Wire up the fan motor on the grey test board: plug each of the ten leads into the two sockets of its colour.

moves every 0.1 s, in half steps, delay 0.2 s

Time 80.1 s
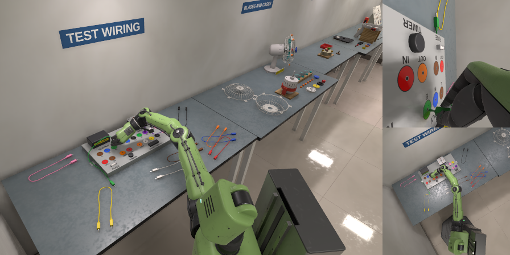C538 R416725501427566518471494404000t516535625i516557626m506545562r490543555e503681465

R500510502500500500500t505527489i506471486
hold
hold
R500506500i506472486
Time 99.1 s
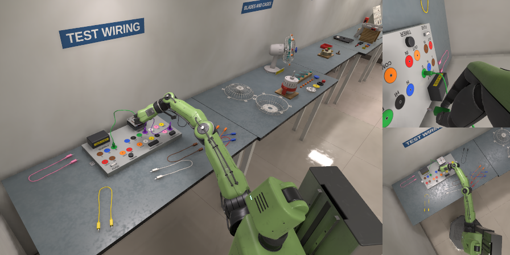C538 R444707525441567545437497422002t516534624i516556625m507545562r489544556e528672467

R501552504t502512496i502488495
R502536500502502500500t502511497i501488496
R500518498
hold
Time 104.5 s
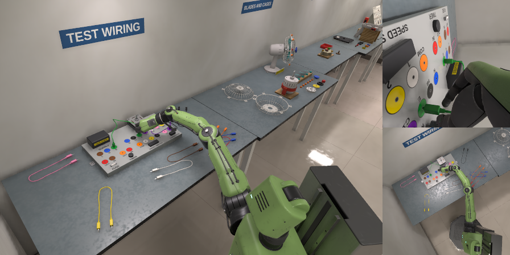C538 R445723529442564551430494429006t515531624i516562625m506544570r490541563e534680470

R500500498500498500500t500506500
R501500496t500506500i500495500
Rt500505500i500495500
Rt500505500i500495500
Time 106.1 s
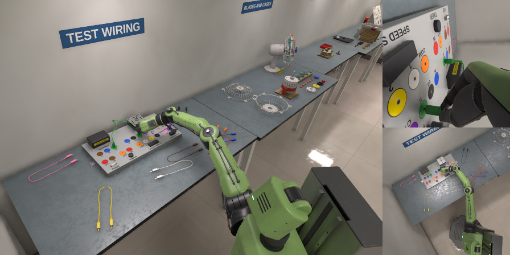C538 R445723529443563552429494429000t512540624i516555626m506544567r490541559e535681470

Rt503510497i502488496
Rt503509498i502489497
R501530504m500500501r500500501
hold
hold
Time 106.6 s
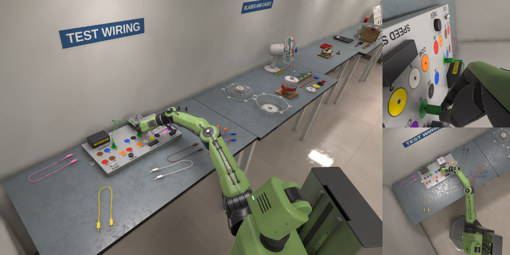C538 R445723529443563553429494430000t512540624i516556626m506544569r490541561e535681470

R504530501497498495500t503510497i502488496
R506530500497494495500
R506532500
hold
R503532505
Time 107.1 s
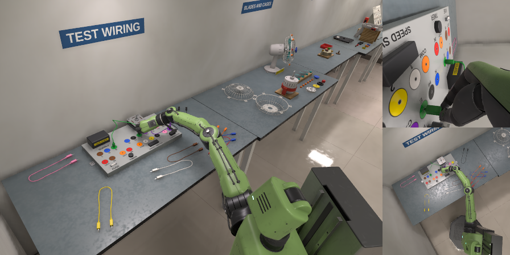C538 R445723528442563551430494428000t512540625i516556627m506544569r490541561e535681470

R502534507499502498500
R501534504
R500534502497502497500
R500526502
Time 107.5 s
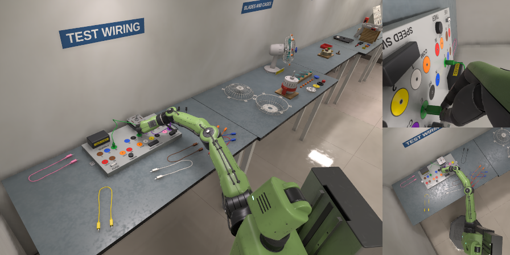C538 R445724528442563551431494428000t512541624i516556627m506544569r490541561e535682470

R501526502
hold
R501526502499500496500
hold
hold
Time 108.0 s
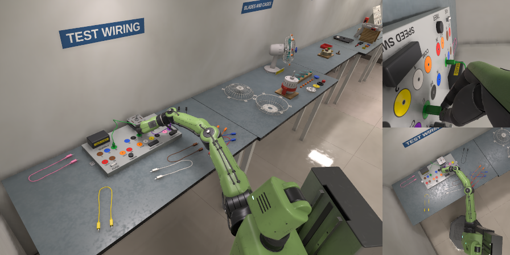C538 R445724528442563551430493429000t512540625i516556627m506544569r490541561e535682471

R501514502498498500500t504507498i502491497m500500501r500499501
R499502504t503499499i500499498m500500503r500499502
R499500504t502489500i499508499m500500504r500499504
Rt502487499i499512499m500500504
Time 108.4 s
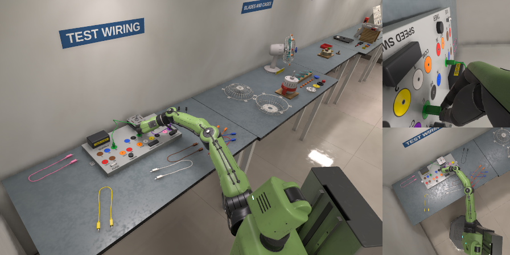C538 R446724528441563551431494428000t513540625i516556626m506544570r490541562e535682471

R500500498t501487500i499512500m500500502
R500496498500498500500t500493500i499507500
R508488492496494499500t500498500i500502500
R520476486490488498500
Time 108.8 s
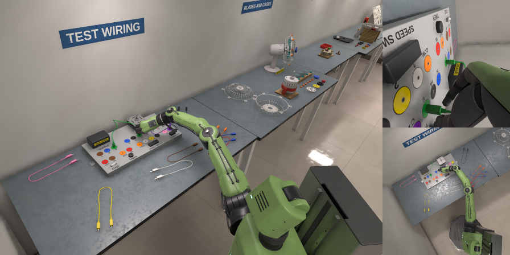C538 R445724529442564550431493428012t515528624i515566625m506544574r490540565e535682470

R532454477484480500500
R538438470479476503500
R528446478484484506500
R513464489490492508500
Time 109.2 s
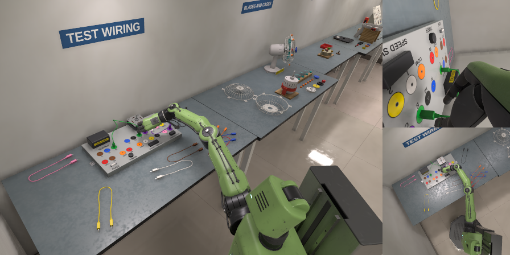C538 R449719526438567539438488422015t515526624i515568625m506544574r490540566e534680470

R506478493492496506500
R499484496492500506500
R482480491484510508500
R463474485471518509500
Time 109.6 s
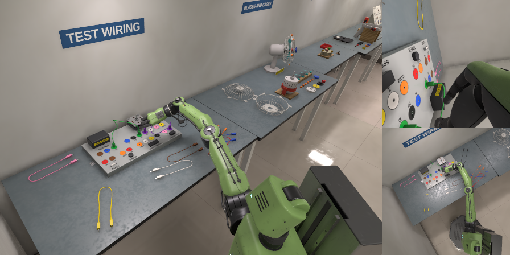C538 R453710522431567528446478419015t515526624i515568625m506544574r490540566e535679470

R445472474462522513500
R432474465455524516500
R426474457451526515500
R424474450451526517500
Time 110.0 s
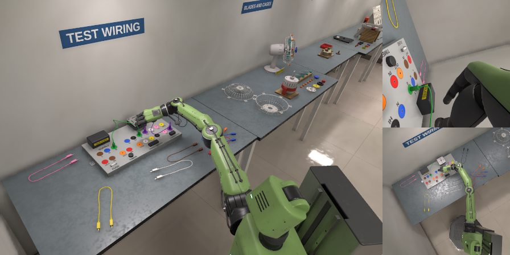C538 R445705518429567522439459432015t515526624i515568625m506544574r490540566e537679471

R431480448457524516500
R439488448462522513500
R452494453469520509500
R463496458475516508500
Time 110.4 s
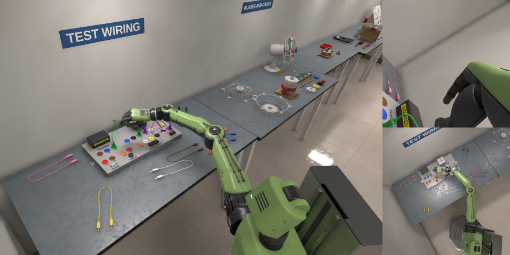C538 R429699508425565513435433464015t515526624i515568625m506544574r490540566e539682472

R470498462480514507500
R474500463480514505500
R477500461481514503500
R481498460483514504500
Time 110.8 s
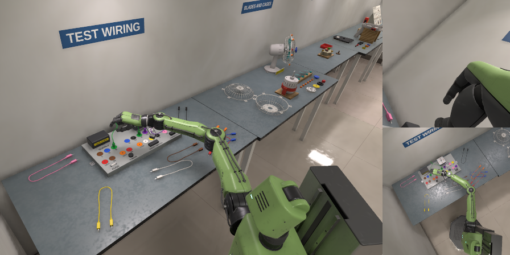C538 R420698498423563509436424487015t515526624i515568625m506544574r490540566e540685472

R484498463484514504500
R488500464483514504500
R491500463483514504500
R493500461484514504500
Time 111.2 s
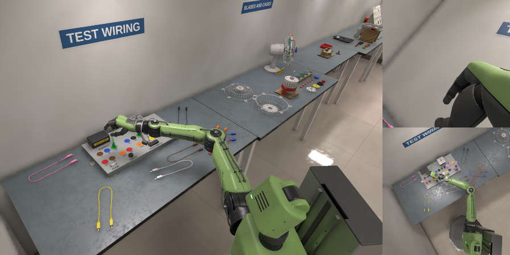C538 R416698490422562509438422505015t515526624i515568625m506544574r490540566e540687472

R497500460484512504500
R499502461484512504500
R504500460484514504500
R508500461484514504500
